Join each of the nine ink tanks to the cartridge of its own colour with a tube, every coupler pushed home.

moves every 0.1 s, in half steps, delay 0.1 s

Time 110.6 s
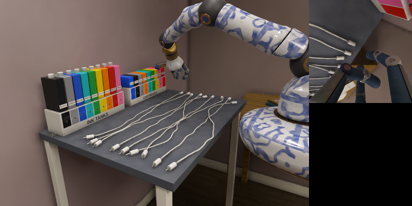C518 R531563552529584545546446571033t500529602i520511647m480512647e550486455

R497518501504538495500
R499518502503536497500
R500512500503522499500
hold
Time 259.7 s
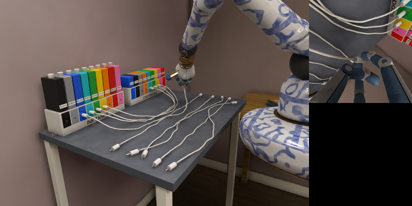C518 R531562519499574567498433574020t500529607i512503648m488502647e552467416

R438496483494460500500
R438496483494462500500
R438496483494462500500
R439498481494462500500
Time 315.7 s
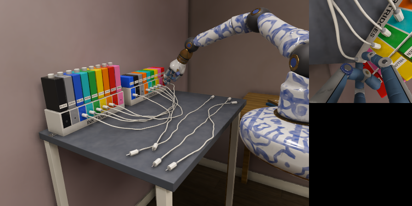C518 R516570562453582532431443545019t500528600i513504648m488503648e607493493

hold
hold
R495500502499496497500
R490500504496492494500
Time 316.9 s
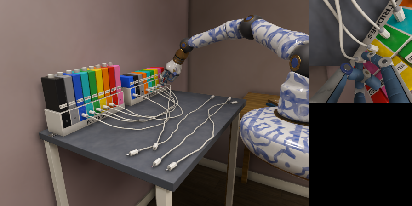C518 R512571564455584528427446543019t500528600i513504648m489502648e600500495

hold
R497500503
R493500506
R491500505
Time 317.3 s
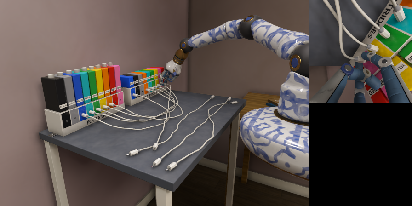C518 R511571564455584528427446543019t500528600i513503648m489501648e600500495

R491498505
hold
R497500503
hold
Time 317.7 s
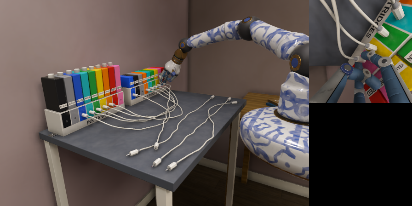C518 R510571565455584528427447543019t500528600i513502648m489501647e599501495

hold
Rt500500502i507504500m493504500
hold
Rt500500499i507504499m493504499
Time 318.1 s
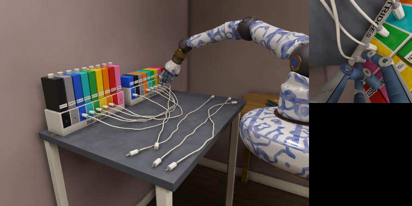C518 R510571565455584529427446543024t500528602i517505648m485503647e598501495

Ri506505500m493506500
Ri502504500m495506500
Ri500504500m498505500
Rm500504500
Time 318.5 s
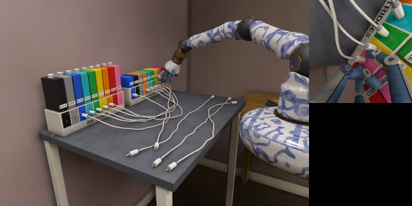C518 R510571565455584528427446543032t500528600i521510647m480508646e598501495

Rt500500501i499501499m500506500
Rt500500502i498502499m500508501
Rt500500502i499501500m499510502
Rt500500502m498510503
R497498501500498500500m498511503
Rm497511503
Rm496511503
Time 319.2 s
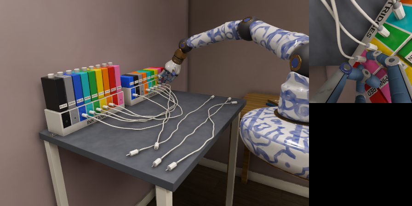C518 R511571565455585528427447543032t500528602i519511647m481510647e599501495

R499500497m495512503
R516502487502504505500
R531506476505508509500m495511501
R530504480504506506500m497504499
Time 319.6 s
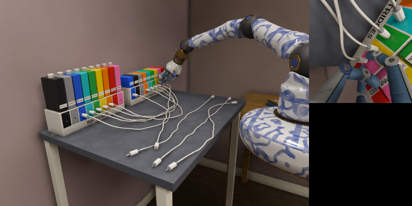C518 R513572562453583531430444544038t500528603i519511647m477520649e604496494

Rm502494498
Rm503491498
R500502500m503493499
Ri492495500m506494499
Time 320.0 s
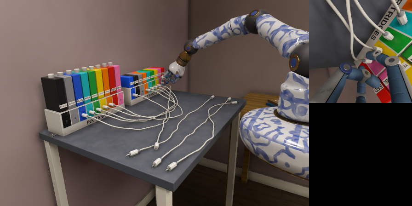C518 R515572561452582532431443544034t500528602i519511647m479513647e605495494

Ri491495500m508495500
Ri490494499m509495500
Ri490494497m509494499
Ri488493495m511493497
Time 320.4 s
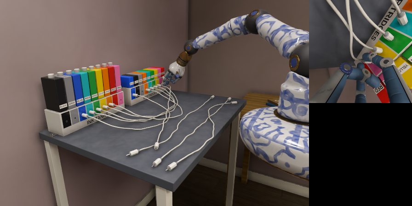C518 R515572561453582532431443544019t500528603i509505647m488507647e605495494

Ri487493493m512493495
Ri485493492m513494494
Ri484494490m515495493
Rt500500498i483495490
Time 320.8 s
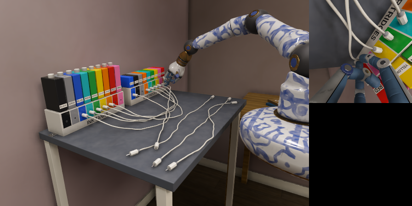C518 R515572561452582532431443544014t500528603i505501645m489503647e605495494

Rt500500497i484497490
Ri484498490
hold
hold
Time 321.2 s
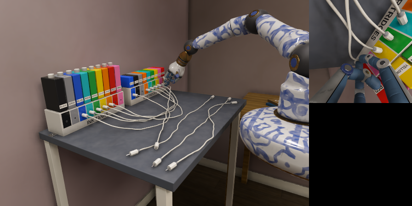C518 R515572561453582532431443544014t500528600i505502645m489503648e605495494

R491496505
R482494512
R476494516
R471494518t500500503i497506501
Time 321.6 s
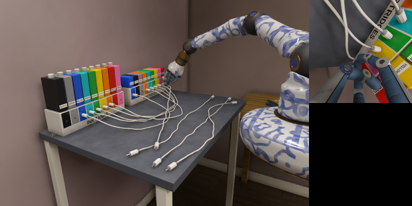C518 R513572563453582532431443545016t500528600i506494643m490495645e603497494

R468494519t500500502i496513502
R469496518t500500499i499515504
R471498514i502516507
R473502513i504517508
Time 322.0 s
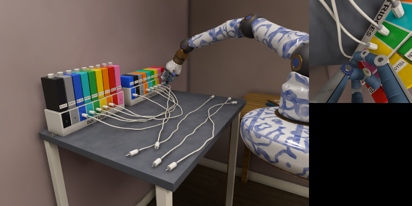C518 R511570565454583531431444545022t500528600i510488641m492489642e599499494

R479506509
R482508506
R494508498
R509508489e528490501
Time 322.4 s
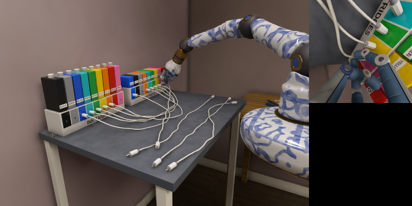C518 R511570565453583532431444545021t500528599i511489642m493491643e600499494

R521510481
R525508476t500500503i488508498
R517506481t500500502i481504493
R506502490t500500499i478502490
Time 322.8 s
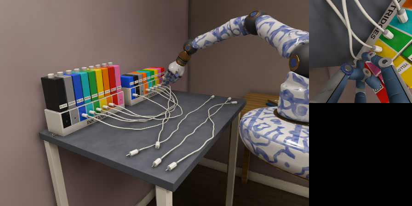C518 R515572561453582532431443544015t500528602i510506648m494504646e606495494

Ri479500490
Rm512494493
Rt500496508i497507497m496502499
Rt500488524i504510499m493504500
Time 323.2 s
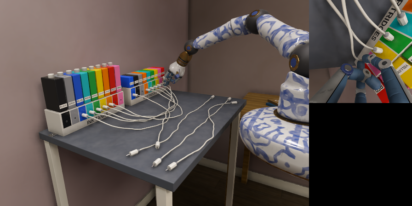C518 R515572561453582532431443544016t500528600i508508648m492506647e606495494

Rt500486524i505508499m493504499
R500498500t500488518i509502500m493504499
Rt500493509i514499501m494504500
Rt500497506i512497502m496502501
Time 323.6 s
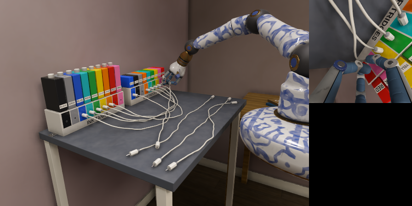C518 R516572561453582532431443544020t500512627i516514646m483511646e606495494

Rt500498504i505498501
Rt500499503i500499500
Ri498499500
Rt500501497
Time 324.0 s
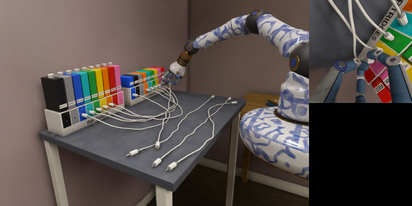C518 R516572561453582532431443544022t500511630i520512647m481512647e606495494

Rt500500498i499499500
Rt500500498
Rt500501497
R502496496
R507482477500498500500
R513466453499496502500
R509462426501490503500
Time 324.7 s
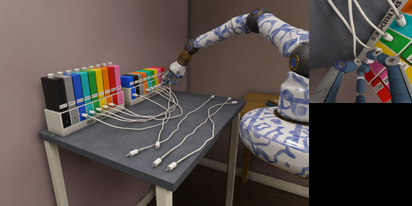C518 R516570558452582532431443544022t500512627i520511647m481512647e609489492

R500468405501482503500
R491476395501476503500
R486482393501474503500t500500501e528468479
R482488391500474504500e522476483
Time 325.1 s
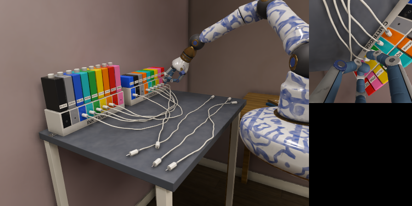C518 R516564537447580526427440533022t500512627i520511647m481512647e615478485

R480490392498472504500t500500501
R478492391498472504500t500499501
R475494392500472504500t500499502
R475494392500472504500t500500501
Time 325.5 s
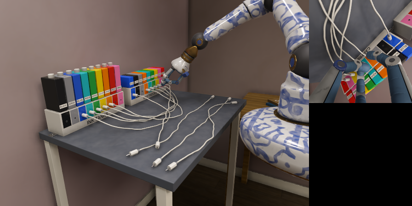C518 R512562517441579517424439520022t500512628i520511647m481512647e617474482

R475496392498472504500t500501498
R475496392498472504500t500501497
R475498392500472504500
R475498392500474504500t500500499
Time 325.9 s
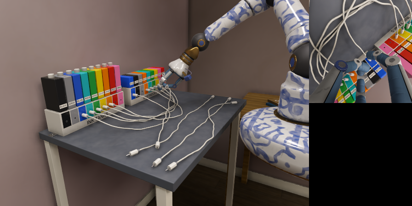C518 R507561494437577505423436505022t500512627i520511647m481512647e615470479

R474498394498474504500e481498499
R474498394498472506500
R474500394498472506500
R474500394498474504500
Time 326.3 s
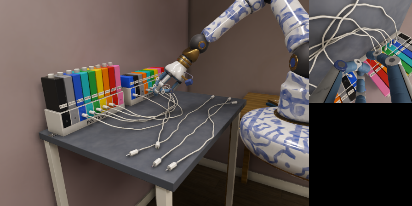C518 R501560471434575493426434490023t500512626i520511647m481512647e610468477

R474502394498474504500
R474502394498472504500t500500501
R474502394497472503500
R474502394497474503500t500500501
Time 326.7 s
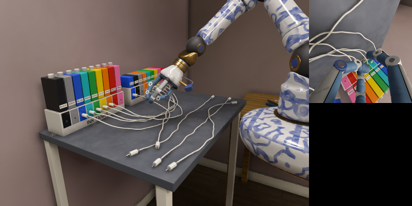C518 R495561445435573478432432474022t500512627i520511647m481512647e597466474

R474504394498474504500t500499502
R474506394498474504500
R474506394496474505500t500499502
R475510397497474503500t500500501
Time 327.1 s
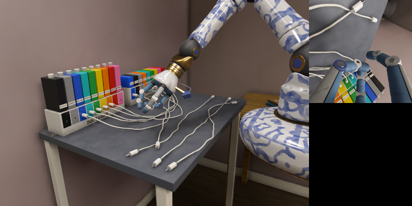C518 R489562422439571465440430463022t500511629i520511647m481512647e584467470

R477514399498476504500t500501498
R479524415498482504500t500501497
R485528436499490502500
R492520466t500500498
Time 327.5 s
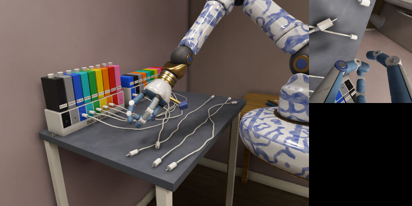C518 R484566402444569454447428455022t500512627i520511647m481512647e570469461

R498506488t500500499
hold
hold
R500520500508500490500
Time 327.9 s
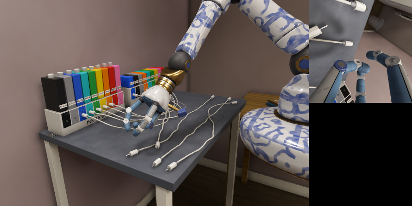C518 R484567399444569454448428455022t500512626i520511647m481512647e569468458

R500540500515502480500t500500501
R498554499517504479500
R499556497516504483500
R501548498509502489500t500500501
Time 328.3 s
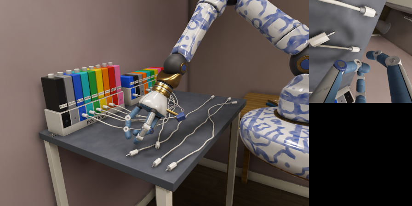C518 R484577399452579462439439449022t500512627i520511647m481512647e561470452

R499538502t500499502
R501520503
Rt500499502
Rt500500501
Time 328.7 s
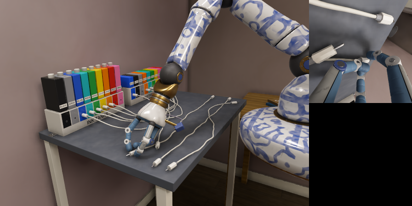C518 R484583399455582464437442448022t500512629i520511647m481512647e558471450

Rt500501498
hold
R500500500t500500498
Rt500500499
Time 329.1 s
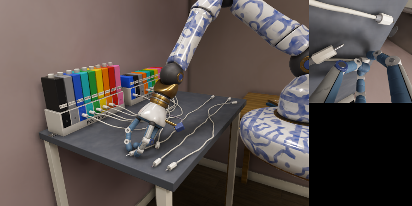C518 R484583399455582464437442448023t500512627i520511647m481512647e558471449

Rt500500499
Ri495497499m504497499
Ri491495500m509495500
Ri491495499m509495499
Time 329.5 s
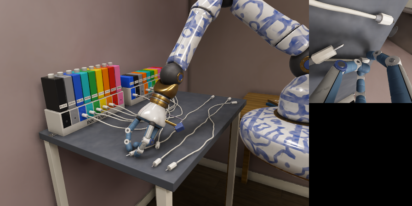C518 R484583399455582464437442448021t500512626i519511647m481511647e558471449

Ri490494498m509494498
Rt500500501i490494497m510493497
Ri490493497m510493497
Rt500499502i489493496m511493496
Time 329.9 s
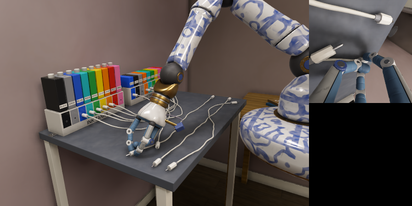C518 R484583399455582464437442448010t500512626i512507648m488506648e558471450

Rm511494495
Rt500499502i489495495
hold
hold
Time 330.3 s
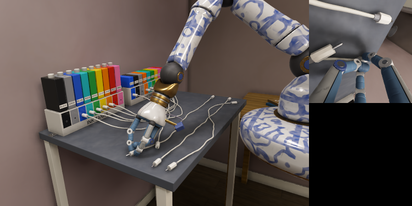C518 R484583399454581464437442448009t500511629i512506648m488505648e558471450

hold
R494504510503510499500
R489502517503518499500
R490500513501514498500
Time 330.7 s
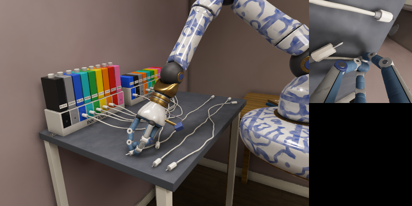C518 R483582400452582467434442452008t500511629i513505649m489504648e558468444

hold
hold
hold
Rt500501498i506504500m493504500
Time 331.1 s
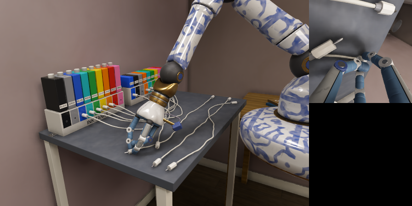C518 R482582401452582468432443454008t500511629i513505648m489503648e558468444

Ri507504499
Ri507504499m493505499
Ri507505500m492505500
Rt500499501i503503500m495504500
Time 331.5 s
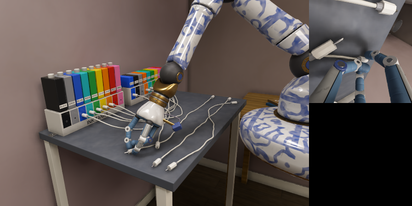C518 R482583401452582469432443454020t500512627i520509647m482508647e558468444

Ri500502499m498503500
Rt500499501
Rt500500502
Rt500500501
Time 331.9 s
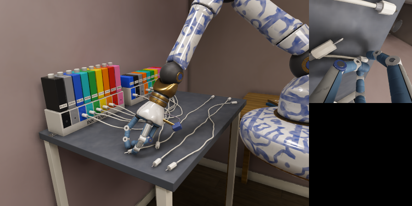C518 R482583401452582469432443454022t500511629i520511647m480511647e558468444

Rt500501498
hold
Rt500501497
R500496500
R500480500499500502500t500500499
R500464500498500504500
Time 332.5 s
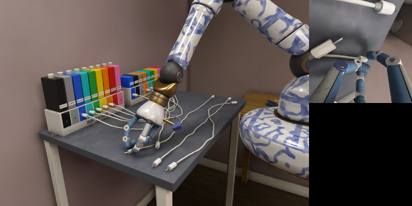C518 R482581401452582468433442454023t500513626i520511647m480511647e559467444

R500462500494500510500
R501468498489500517500t500500501e518476483
R500470496485500522500e514476471
R500472496485500520500e511482479
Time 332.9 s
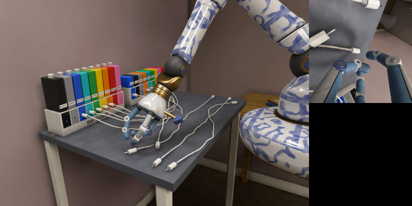C518 R482573400443574463439432458023t500513626i520511647m480511647e563463442

R500482500490500513500t500499501e506490490
Rt500499501
Rt500499502
hold
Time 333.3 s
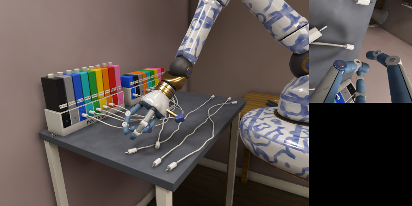C518 R482571400439568460444427461022t500512628i520511647m480511647e564462441

R500502500501500498500t500500502
R502514501506504490500t500500501
R506528502513508479500t500501498
R506536500516510476500
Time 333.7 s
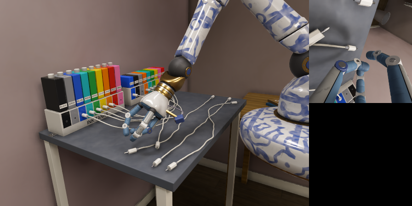C518 R482574401444575465437433460022t500512629i520511647m480511647e563462440

R504540500513510479500t500500497
R502538501507506488500t500500498
R499532502504502495500
R500518500
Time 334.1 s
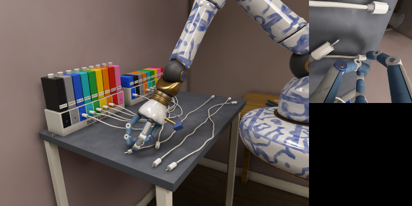C518 R483582401450582472429442459022t500512626i520511647m480511647e559464436

hold
R500500500
Rt500500501
Ri492496501m508496500
Rt500500501
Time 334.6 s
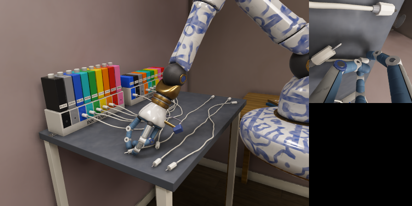C518 R483583401450582472429443459022t500512626i520511647m480511647e557465434

Rt500500501i491495499m509495499
Rt500499502i489493497m510494498
Ri489492496m511494497
Rt500499502i488491495m512494496
